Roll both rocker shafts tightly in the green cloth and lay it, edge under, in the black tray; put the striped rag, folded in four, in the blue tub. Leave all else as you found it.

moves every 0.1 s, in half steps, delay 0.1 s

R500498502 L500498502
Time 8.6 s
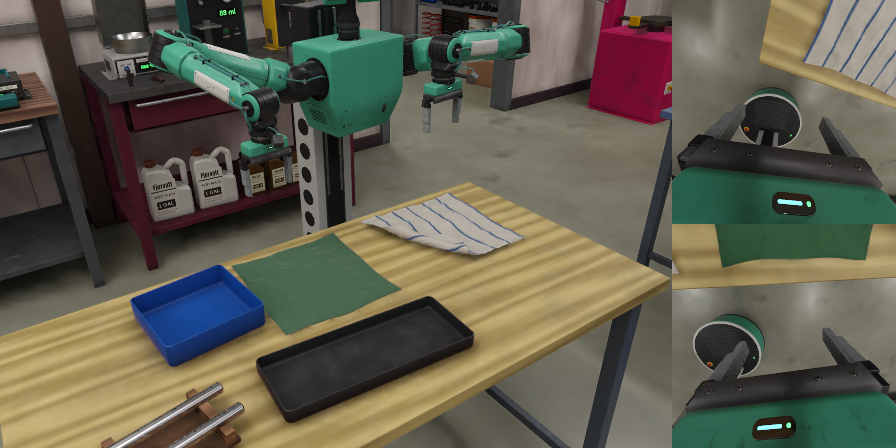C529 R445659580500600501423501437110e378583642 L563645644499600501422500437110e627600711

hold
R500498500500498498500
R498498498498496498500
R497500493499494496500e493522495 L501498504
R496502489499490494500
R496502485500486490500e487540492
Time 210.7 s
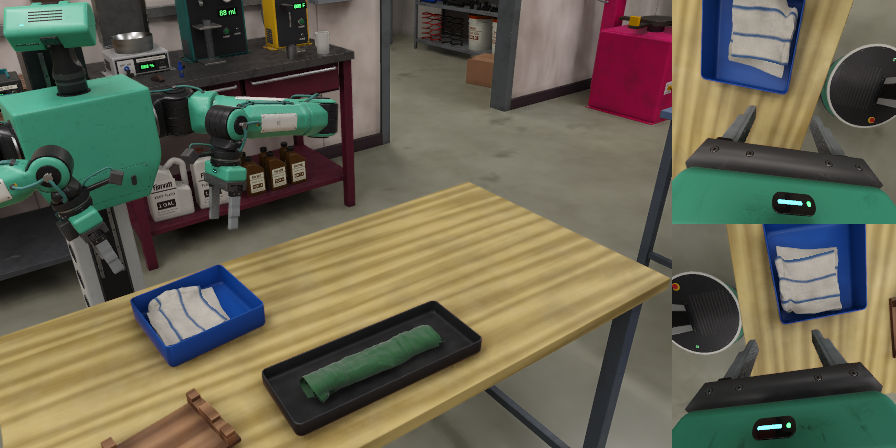C529 R377654488525596507560490421080e274617460 L425654524487596477439510579080e476623616

hold
hold
hold
hold
hold
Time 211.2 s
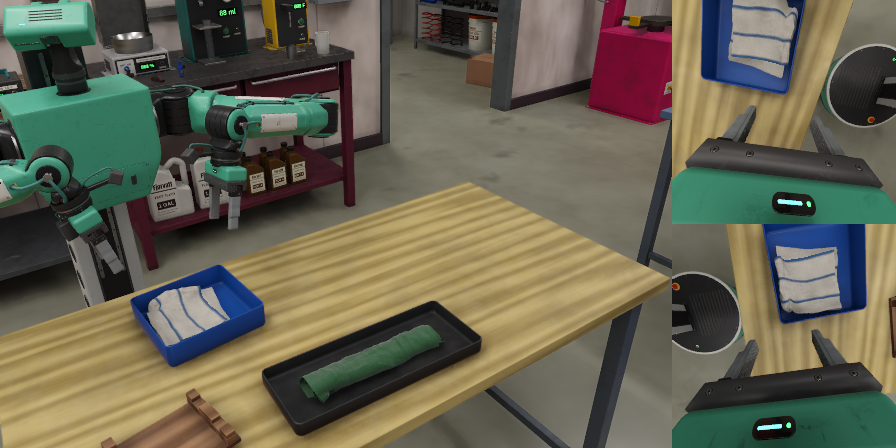C529 R377654488525597507560490421080e275617460 L425654524487597477439510579080e476623616

hold
hold
hold
hold
hold
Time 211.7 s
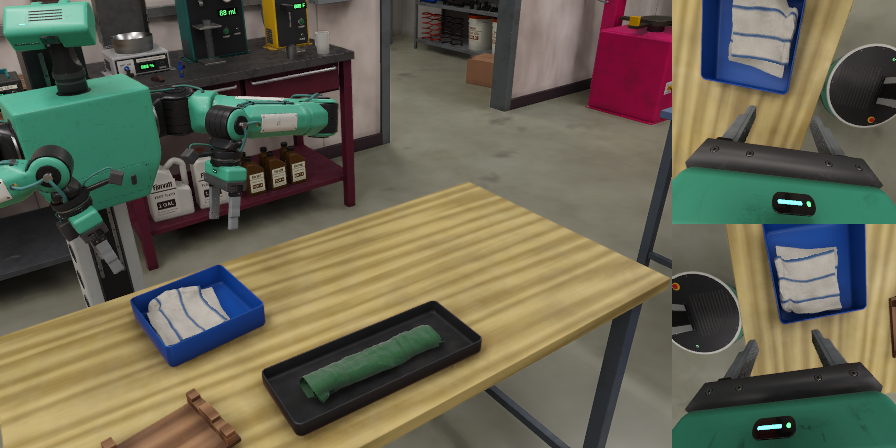C529 R377654488525597507560490421080e275617460 L425654524487597477439510579080e476623616

done
